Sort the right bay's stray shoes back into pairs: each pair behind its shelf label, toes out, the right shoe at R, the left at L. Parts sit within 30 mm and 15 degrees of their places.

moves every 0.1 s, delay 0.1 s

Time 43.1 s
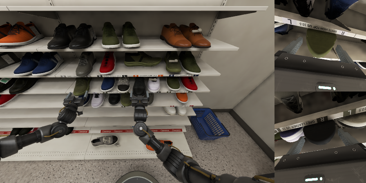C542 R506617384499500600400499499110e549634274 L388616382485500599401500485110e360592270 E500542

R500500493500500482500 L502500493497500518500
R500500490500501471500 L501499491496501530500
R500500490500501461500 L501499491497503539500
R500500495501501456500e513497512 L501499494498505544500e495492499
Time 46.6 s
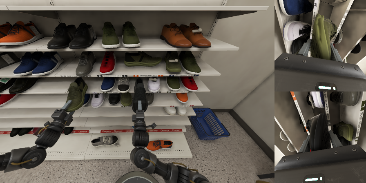C542 R506616349500493600500600507055e557642255 L393615348506497600500400497056e349579254 E500542

R501496446e499504443 L509496443e497506465
R504499458e505501455 L510497449e499507467
R514505475e518502474 L515497464e502512477
R526513489 L524498480e507521486
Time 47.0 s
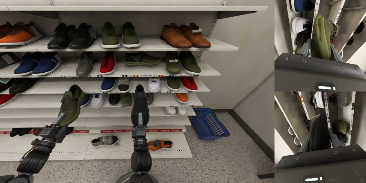C542 R507615327500493600500600507055e556644232 L397615325506497600500400497056e348581241 E500542

R541521498 L540498493502502500500e514536490
R552526500502499500500 L553498498e523551487
R558529500 L561498500502503500500e535562482
R558528500 L563497500e546567476
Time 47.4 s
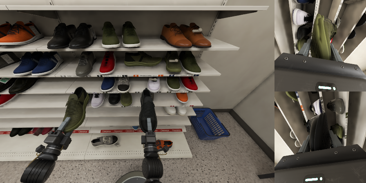C542 R521623324499492600500600508055e574644228 L412614319507497600500400497056e353594235 E500542

R557529500 L563498500502502500500e554566479
R557530500 L563498500502502500500
R557530500502500499500 L565498500502503500500
R557529500 L565497500
